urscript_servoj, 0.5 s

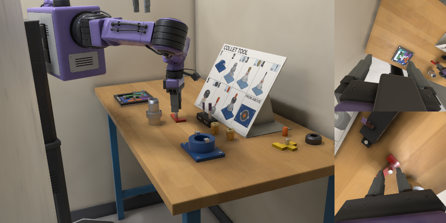R joints 92 76 66 131 -79 -87 -46, 363 -272 913, 0 -1 -100, -79 -62 0, 32. L joints 158 6 8 75 22 -100 37, 541 240 1272, 0 0 -100, 0 -100 0, 94. Torso joints 819. Base. Camera -405 -1317 1333, 54 78 -32, 81 -58 -4
servoj([1.6059, 1.3331, 1.1477, 2.2895, -1.3874, -1.5217, -0.7989]) # right
rq_move(168) # right
servoj([2.7540, 0.1013, 0.1385, 1.3150, 0.3899, -1.7462, 0.6485]) # left
rq_move(0) # left
set_torso([0.819])
set_base([0.000, 0.000, 0.0000])

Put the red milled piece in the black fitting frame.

servoj([1.5603, 1.3019, 1.1137, 2.2540, -1.4695, -1.4457, -0.8117]) # right
rq_move(190) # right
servoj([2.7542, 0.1010, 0.1384, 1.3151, 0.3900, -1.7472, 0.6489]) # left
set_base([0.000, 0.000, 0.0001])
